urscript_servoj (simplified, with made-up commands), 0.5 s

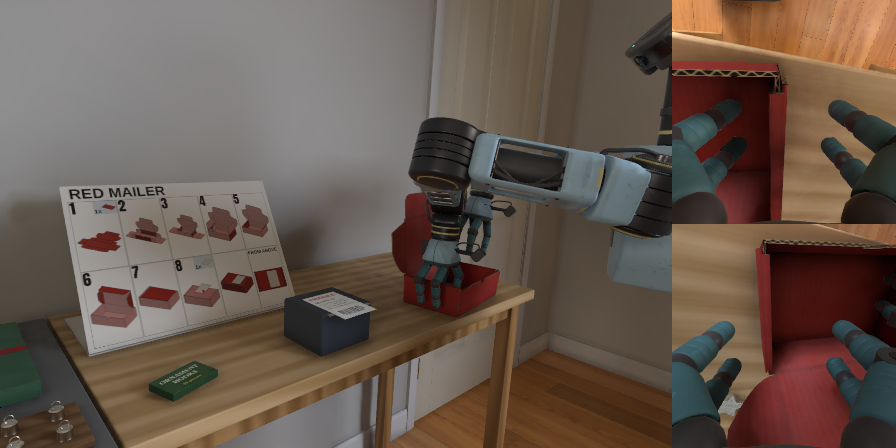R joints 92 46 -88 111 94 -80 -26, 450 -105 107, 5 21 -98, -1 98 21, 80, tips 19 -48 131, 19 48 131, -19 48 131, -19 -48 131. L joints 104 31 -114 108 95 -75 -16, 427 103 32, 0 7 -100, 0 100 7, 67, tips 19 43 125, 19 -41 126, -19 -41 125, -19 42 126. Torso joints 574. Base. Camera 11 989 361, 62 -77 -18, -78 -63 4
right: servoj([1.5976, 0.8074, -1.5361, 1.9360, 1.6489, -1.3970, -0.4481])
right: rq_move(73)
right: set_thumb([0.019, -0.048, 0.131])
right: set_index([0.019, 0.048, 0.131])
right: set_middle([-0.019, 0.048, 0.131])
right: set_ring([-0.019, -0.048, 0.131])
left: servoj([1.8076, 0.5495, -1.9829, 1.8860, 1.6559, -1.3006, -0.2845])
left: rq_move(101)
left: set_thumb([0.019, 0.043, 0.125])
left: set_index([0.019, -0.041, 0.126])
left: set_middle([-0.019, -0.041, 0.125])
left: set_ring([-0.019, 0.042, 0.126])
set_torso([0.574])
set_base([0.000, 0.000, 0.0000])

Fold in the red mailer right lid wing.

right: servoj([1.5350, 1.0825, -1.4976, 1.7780, 1.8106, -1.4048, -0.8950])
left: servoj([1.7627, 0.5336, -2.0091, 1.8616, 1.6150, -1.2669, -0.2839])
left: rq_move(0)
left: set_thumb([0.018, 0.066, 0.131])
left: set_index([0.019, -0.066, 0.132])
left: set_middle([-0.019, -0.066, 0.131])
left: set_ring([-0.019, 0.065, 0.131])
set_base([0.000, 0.000, -0.0003])
